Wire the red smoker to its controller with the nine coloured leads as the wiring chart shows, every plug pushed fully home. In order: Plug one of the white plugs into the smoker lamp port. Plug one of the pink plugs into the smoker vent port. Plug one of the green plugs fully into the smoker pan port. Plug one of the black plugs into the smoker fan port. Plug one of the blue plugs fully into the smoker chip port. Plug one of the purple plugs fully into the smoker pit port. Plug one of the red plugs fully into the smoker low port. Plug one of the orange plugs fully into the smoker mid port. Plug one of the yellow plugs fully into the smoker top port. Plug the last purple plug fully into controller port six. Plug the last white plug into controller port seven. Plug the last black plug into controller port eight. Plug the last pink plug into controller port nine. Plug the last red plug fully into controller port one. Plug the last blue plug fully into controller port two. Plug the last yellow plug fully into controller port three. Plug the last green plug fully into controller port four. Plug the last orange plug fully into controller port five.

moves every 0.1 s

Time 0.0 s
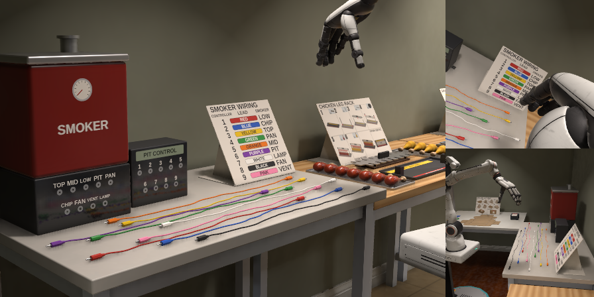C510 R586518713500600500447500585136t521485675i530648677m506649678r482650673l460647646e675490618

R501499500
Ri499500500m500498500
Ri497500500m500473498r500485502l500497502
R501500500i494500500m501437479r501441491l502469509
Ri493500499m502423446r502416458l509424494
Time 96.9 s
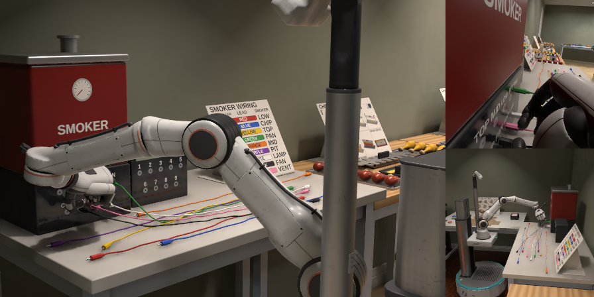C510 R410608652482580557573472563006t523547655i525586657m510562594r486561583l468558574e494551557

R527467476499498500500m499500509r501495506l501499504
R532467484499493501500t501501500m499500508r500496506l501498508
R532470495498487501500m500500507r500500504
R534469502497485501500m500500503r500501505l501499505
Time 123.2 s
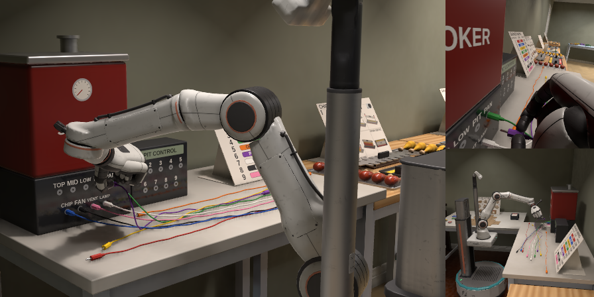C510 R428599657481582554570473566000t525552655i526578657m509564589r486561579l469559572e512537553

R495513515501507499500
R495511510
R497506505501500500500
Rt500508496i501494497
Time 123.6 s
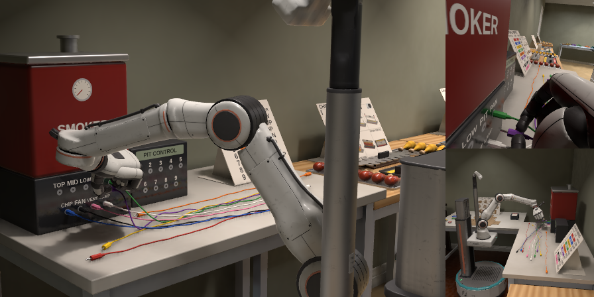C510 R425603661483582555573472563000t525552655i526578657m509564589r486561579l469559572e506541557

Rt501505497i501496498
Rt500504498i500497499m500500501
Rr500500501l500500501
R501499501m500500502
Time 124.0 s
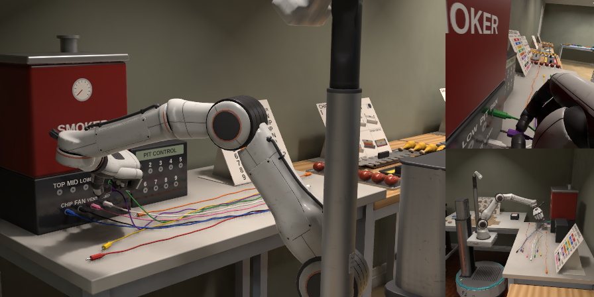C510 R425603661483582555573472563000t525551654i526578657m509564590r486561580l469559573e506541557

R499499502l501500501
R496498504
R492498507500501499500
R491499508
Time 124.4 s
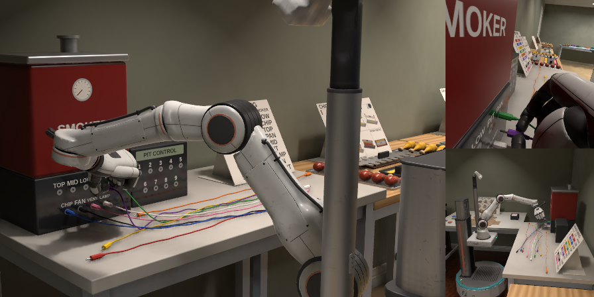C510 R422603663485582555573472562000t525552654i526579657m509564591r486561581l469559573e503544558

R493499507i501496498r500500501
R496498505t501506497r499500500
R498499504t501505498m500500499r499500499
R498499503
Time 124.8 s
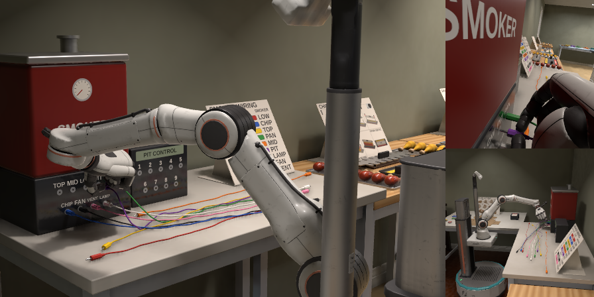C510 R420603665485582555573472562000t525552654i526578657m509564590r485561581l469559573e500547560

R499499502t500504498i500497498m500500501
R499498502m500500501r500500501
hold
Ri501496498
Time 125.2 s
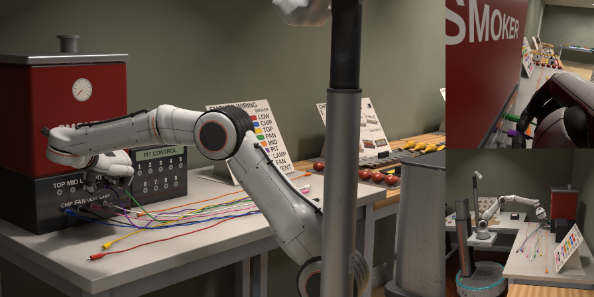C510 R420602666484582555573472562000t524552654i526579657m509563591r485561581l469559573e499547561

Rt502505498i501495498r500500499
Rt502506497m500500499
Rt502509496i502492496
R500499501t502513494i502488494
R499499502t502514493i502487493r500501499l500500499
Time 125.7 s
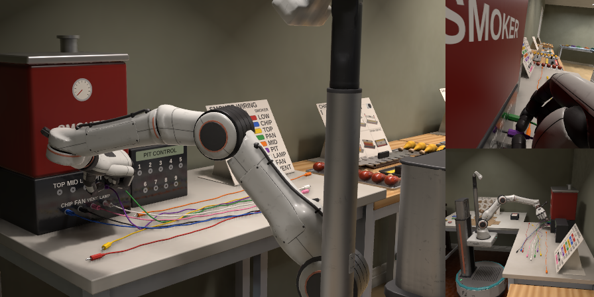C510 R419602666484582555573472562000t524552654i526579657m509563590r486560581l469559573e499547561

R499499503
R499499503m500501499
R498499503
R499499503
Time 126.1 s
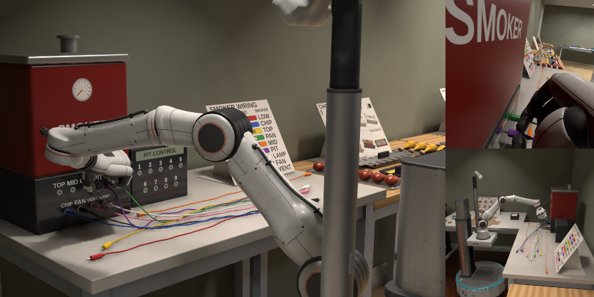C510 R419602667485582555573472562000t524552654i526579657m509564589r486561580l469559572e498548561

hold
hold
hold
R501499501t502509496i502492496
R501499500t500501499i500498499
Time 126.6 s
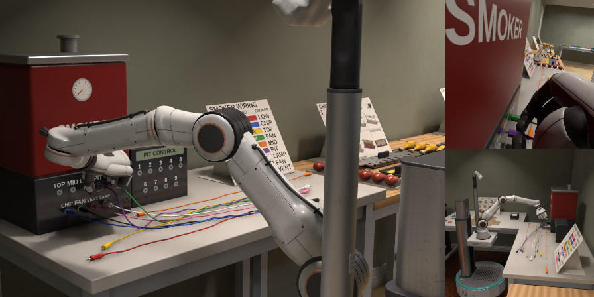C510 R418602667484582555573472563000t524552654i526579657m509564589r486561580l469559572e498548561

Rt500499500i500501500
R502499499t500498500i500502500
R505500497t500498500i500503500
R507501495t500497500i499503500
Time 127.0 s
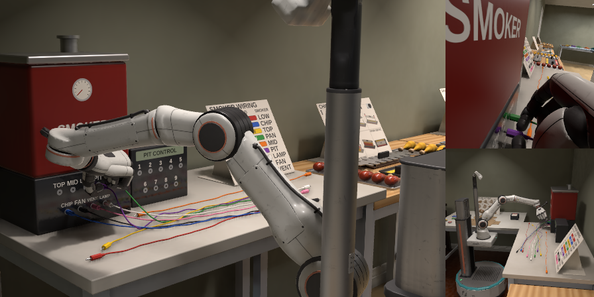C510 R419603666484582555573472562001t524550654i526581657m509564589r486561580l469559572e499548561

R507502495
R505503496499500500500
R504502497t501500500i500502500m500498507r500500504l500499502
Rt501501500m500499508r500497508l501497508
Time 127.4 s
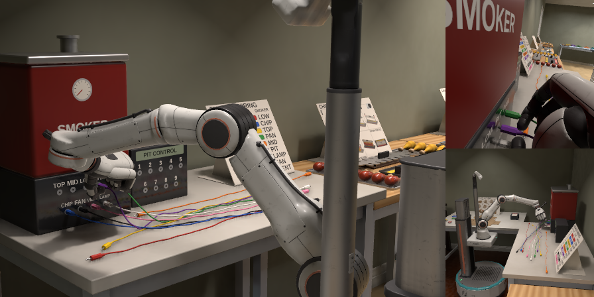C510 R421604665484582555573472563004t524548654i525583657m509563593r486561582l468558574e501546560

Rm500499508r500498505l501498505
Rm499501506r500496506l502497505
R501499500t500503500i500497499m499499509r500498507l501499506
Rt500505501i501494500r500499507
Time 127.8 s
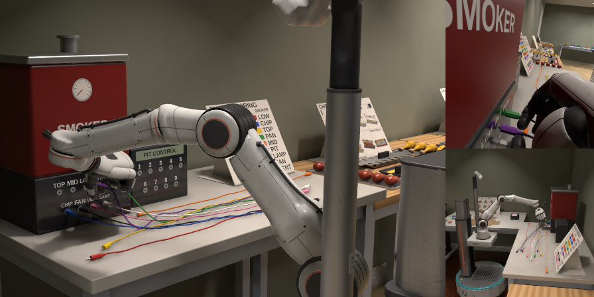C510 R421604665484582555573472563001t524550654i526583657m509562603r486557592l470555582e501546560

hold
Rt500504500i501495500
Rt500499499i500499499
Rt501505496i501493496m500500498r500500498l500500499
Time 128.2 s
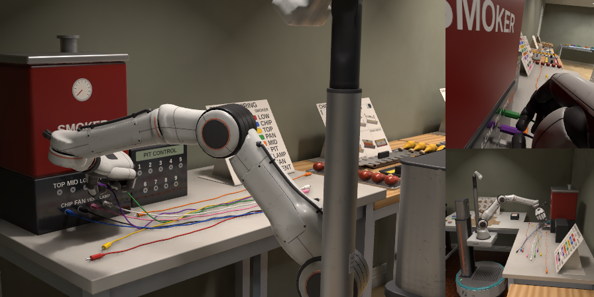C510 R421604665484582555573472563000t524553655i526579657m509562605r486557594l470555584e501546560

Rt502511494i502488493m500499495r500500496l501500496
Rt502516492i503484491r500500496l501501496
Rt502514493i502486492m500500495r500500496l501501496
Rt501511495i500490495m501500495r500500496l501501496
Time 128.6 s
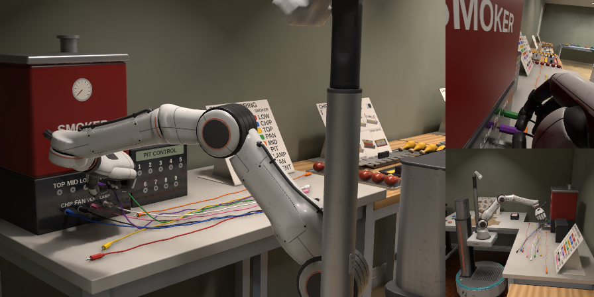C510 R421604665484582555573472563000t524554654i526576655m509561599r486557589l470556580e501546560

Rt501513494i500488494r500501496
Rt502510496i502491496m500500496r500501496l500501497
Rm500500496r500501496l500501497
Rm500500496r500501496l500501497
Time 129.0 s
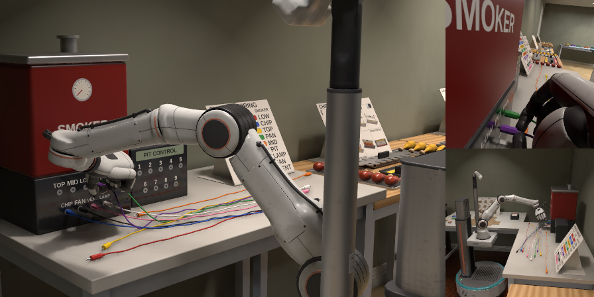C510 R421604665484582555573472563000t524555654i527577656m509561594r486558584l470558575e501546560

Rt502512494i502488494m500501496r499501496l500501497
R500499501t502515492i502486492r499501497
R499499502t503517491i503484491m500502498r499502498l500501498
R498499503t504519490i504482490m500502498l500501499
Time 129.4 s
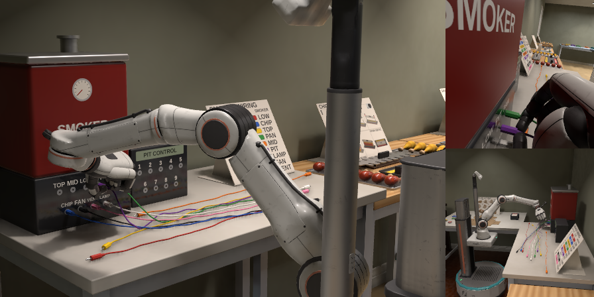C510 R421604665485582555573472563000t523555654i526576656m509563590r486560580l469559572e500546560

R497499504t504521489i504480488r500502499
R497499504t505522488i505479487
R496499504t505522488
R496500505
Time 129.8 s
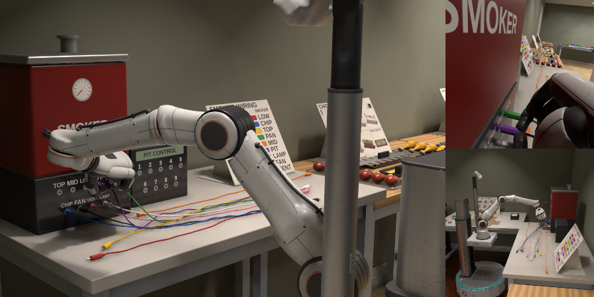C510 R420604666484582555573472562000t523555654i526576656m509564589r486561580l469559572e500547561

R497501505
R497499503
R496499503
hold
